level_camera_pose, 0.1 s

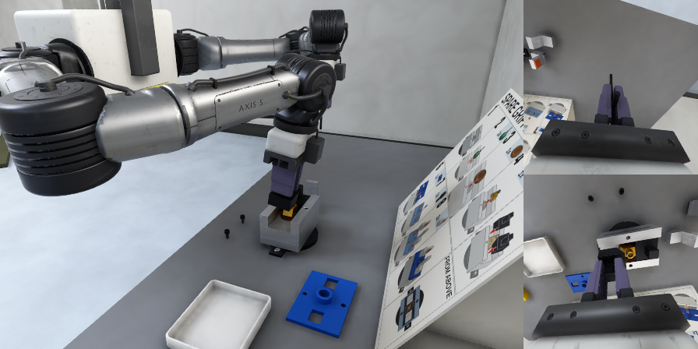R 35 266 566, -14 99 6, 44 0 90, 16. L 147 204 902, 0 100 0, 40 0 92, 5. Base. Camera 390, -1 40 92, 100 2 0
R509566391486599506544500590016 L537551476500600500540500592005 B500500500

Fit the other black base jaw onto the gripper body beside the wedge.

R509568391485599507544500590000 L537551475500600500540500592000
